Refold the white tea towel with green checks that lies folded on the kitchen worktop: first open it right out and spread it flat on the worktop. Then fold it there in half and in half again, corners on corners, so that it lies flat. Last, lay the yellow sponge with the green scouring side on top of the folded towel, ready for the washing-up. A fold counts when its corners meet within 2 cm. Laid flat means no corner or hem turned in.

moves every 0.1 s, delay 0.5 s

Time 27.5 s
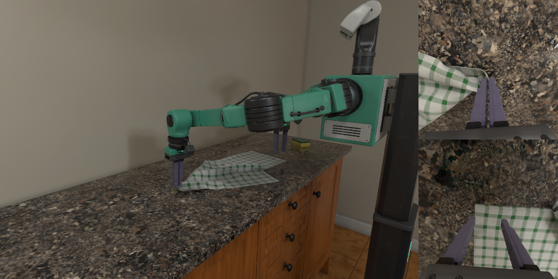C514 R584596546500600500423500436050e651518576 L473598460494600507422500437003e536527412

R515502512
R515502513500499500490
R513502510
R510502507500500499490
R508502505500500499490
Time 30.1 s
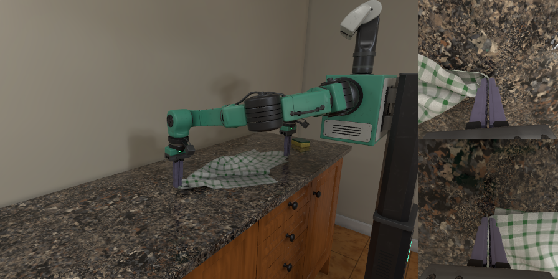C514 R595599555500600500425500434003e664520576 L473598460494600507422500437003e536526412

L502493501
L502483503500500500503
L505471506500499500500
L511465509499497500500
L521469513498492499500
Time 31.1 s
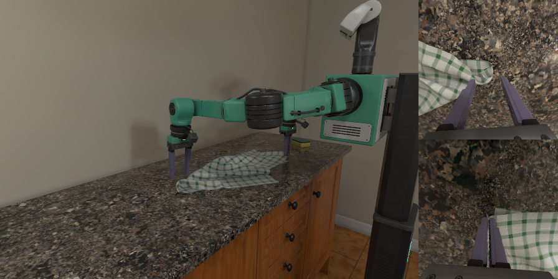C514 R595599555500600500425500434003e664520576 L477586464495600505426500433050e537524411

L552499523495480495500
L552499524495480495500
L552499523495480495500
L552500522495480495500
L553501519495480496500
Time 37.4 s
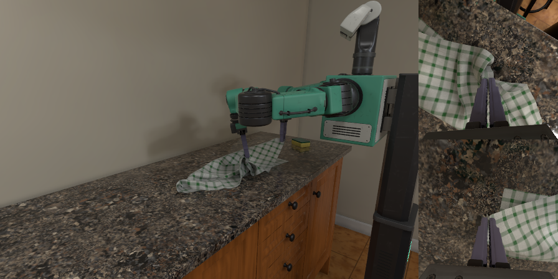C514 R591581570499600500429499430003e666514576 L534580498519598502483505402003e532524423

R478460531511499511500 L462460515509507516500
R477459531511499511500 L462460516509506516500
R476459532511500511500 L461459516510506516500
R476459532511500512500 L461459516510506516500
R477459531511499512500e492490498 L462459516509506516500
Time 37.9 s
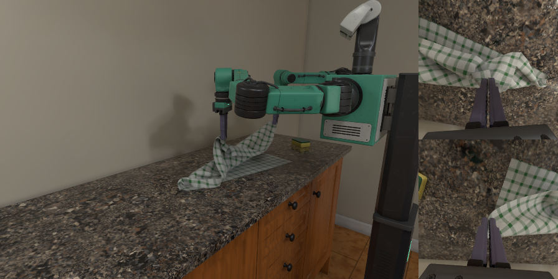C514 R583561585489599510432500427003e664508575 L511561503496600508453505412003e531519428

R477458531511499512500 L463459516509506516500
R477458531511499512500 L463458516510506517500
R477458531512499512500 L463457516510506517500
R476458530512500512500 L464457517511504516500e501490509
R475456530512500513500 L465456519512503515500
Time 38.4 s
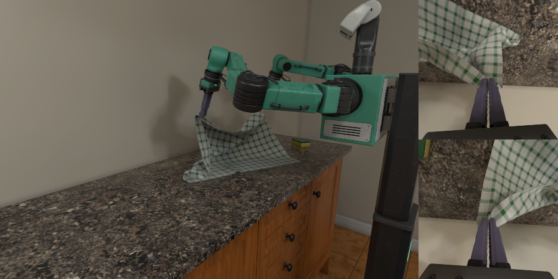C514 R569539602469591528433499426003e660503574 L490539512471592526442504419003e530514432

R475455529513500514500e487493496 L466455520512501515500
R475455528514500515500 L468455520513500515500
R476456527513500515500 L470457520513500514500
R478460524512500513500 L472459518512500513500
R484469518509500510500 L479468514510500511500
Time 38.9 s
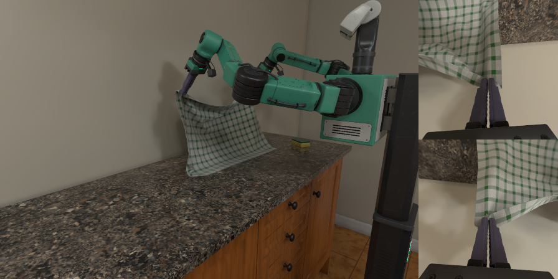C514 R556517619450575544434500425003e653500573 L470517521450574544434501425003e530509437

R489480511506500507500 L487479509507500507500
R495489505504500504500 L494489503504499504500
hold
hold
L502499499
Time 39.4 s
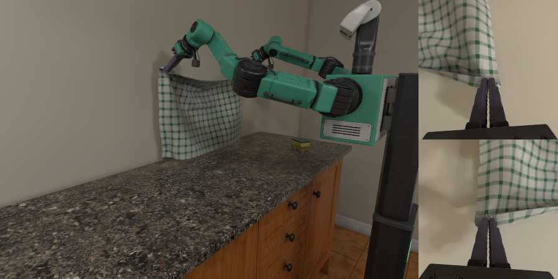C514 R544496633436551557434500425003e645497571 L454496531436551557433500425003e532505447

hold
hold
hold
R501499498
hold
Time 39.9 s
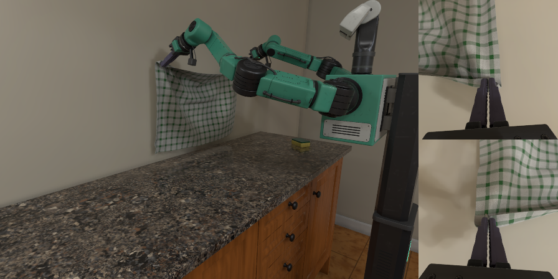C514 R542493634434547558434500425003e643497570 L452493532434547558434500425003e532505448

R502499498
hold
hold
hold
hold
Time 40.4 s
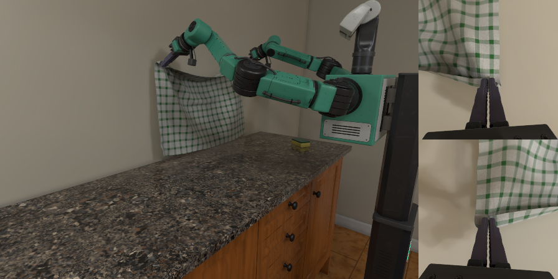C514 R542493634434547558434500425003e643497570 L452493532434547558434500425003e532505448

hold
L502499499
hold
hold
hold
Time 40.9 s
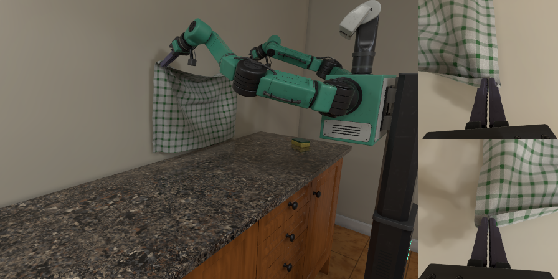C514 R542493634434547558434500425003e644497570 L452493532434547558434500425003e532505448

hold
hold
hold
hold
hold
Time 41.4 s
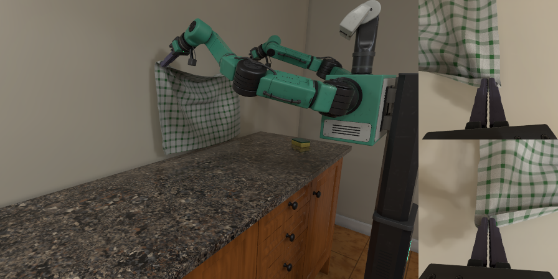C514 R542493634434547558434500425003e644497570 L452493532434547558434500425003e532505448

hold
hold
hold
hold
hold
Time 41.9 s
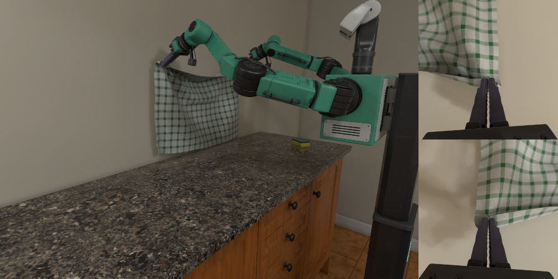C514 R542493634434547558434500425003e644497570 L452493532434547558434500425003e532505448

hold
hold
hold
hold
hold
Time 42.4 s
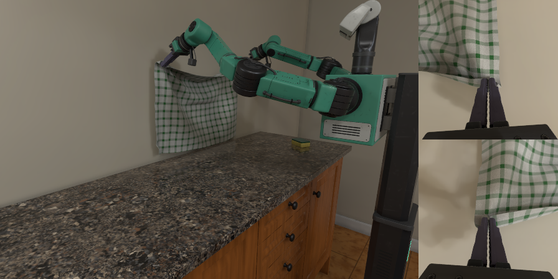C514 R542493634434547558434500425003e644497570 L452493532434547558434500425003e532505448

hold
hold
hold
hold
hold
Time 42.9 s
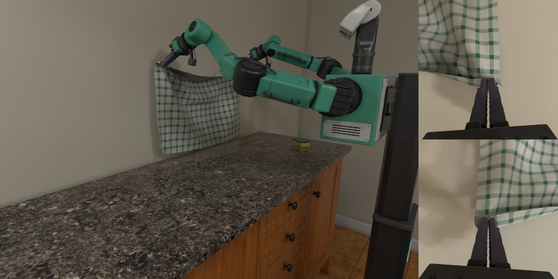C514 R542493634434547558434500425003e644497570 L452493532434547558434500425003e532505448

hold
hold
hold
hold
hold
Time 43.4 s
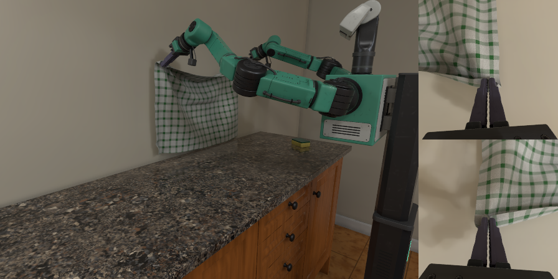C514 R542493634434547558434500425003e644497570 L452493532434547558434500425003e532505448

hold
hold
hold
hold
hold
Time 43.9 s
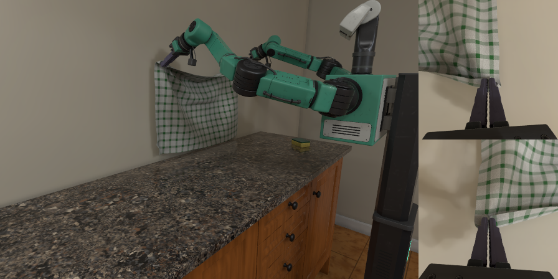C514 R542493634434547558434500425003e644497570 L452493532434547558434500425003e532505448

hold
hold
hold
hold
hold
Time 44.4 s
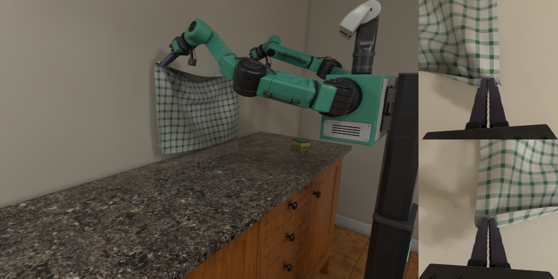C514 R542493634434547558434500425003e644497570 L452493532434547558434500425003e532505448

hold
hold
hold
hold
R502500498 L502500498
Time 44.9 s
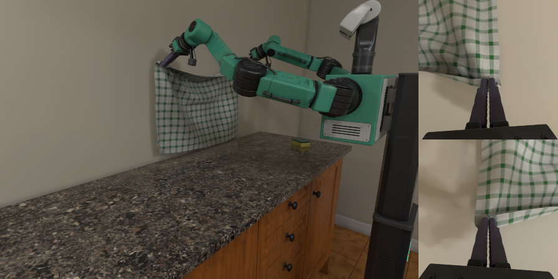C514 R542493634434547558434500425003e644497570 L452493532434547558434500425003e532505448

R505507496498500499500 L504507496498500498500
R509515494496500496500 L507515492496500496500
R516526489494500493500 L514526486494500493500
R522535482491500490500e515504504 L520535480492500490500
R527539477490500489500e520503504 L526539475490500489500
R531539473490500489500 L530540472490501489500
R533539471490500489500 L532540471490501489500
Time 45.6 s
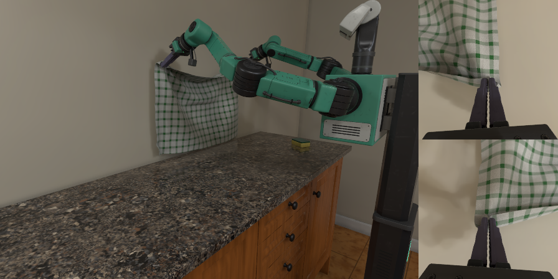C514 R544497633435551557434500425003e645498571 L453497531435550557434500425003e531506446

R533539471490500489500 L533539471490500488500e502506475
R532539471490500489500 L533538471490500488500
R532539472489500489500 L532538471489500488500
R532538471489500488500 L533538471489500488500
R532538471490500488500e516505499 L533538471490500488500
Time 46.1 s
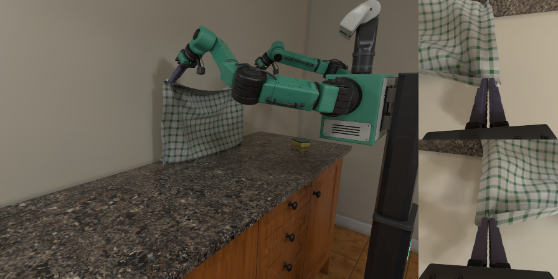C514 R556515623445568549434500425003e657501574 L465515520445568549434500425003e530512433

R533538470490500489500 L533538470490500489500
R533537470490500489500 L533538470490500489500
R533537470489500489500 L534537470490500488500
R533537471489500489500 L533537471490500488500
R533537471490500489500 L533537471490500489500
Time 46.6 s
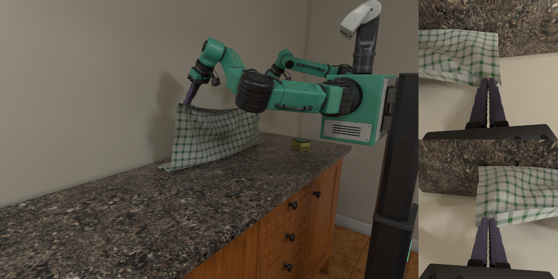C514 R572536608461585535434500425003e668506574 L481535505460585535434500425003e533516420

R533537471490500489500 L533537470490500489500
R533536471491500489500 L533536470490500489500
R533536471491500489500 L533536471491500489500
R533536471490500489500 L532536471491500489500
R532535471490500490500 L532535471491500489500
